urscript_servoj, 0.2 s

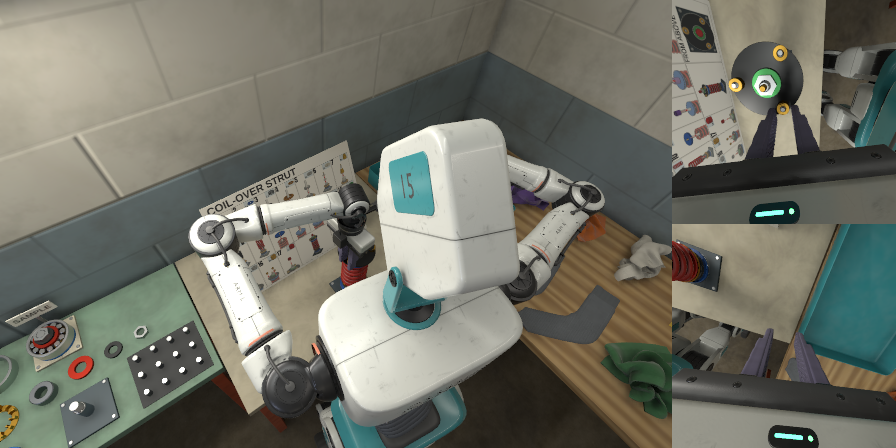R joints 104 76 -91 118 -81 100 22, 371 -350 1028, 0 0 -100, 36 -93 0, 36. L joints 104 11 -90 109 -76 89 22, 332 -16 1026, 0 0 -100, -97 -26 0, 25. Torso joints 387. Base. Camera -102 238 1856, 54 -27 -80, -42 -91 2
servoj([1.8178, 1.3202, -1.5933, 2.0625, -1.4140, 1.7372, 0.3911]) # right
rq_move(184) # right
servoj([1.8151, 0.2000, -1.5632, 1.8961, -1.3293, 1.5512, 0.3870]) # left
rq_move(206) # left
set_torso([0.387])
set_base([0.000, 0.000, 0.0000])

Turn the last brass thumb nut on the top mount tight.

servoj([1.8516, 0.1883, -1.5915, 1.9018, -1.3010, 1.5170, 0.8848]) # left
set_base([0.000, 0.000, 0.0001])
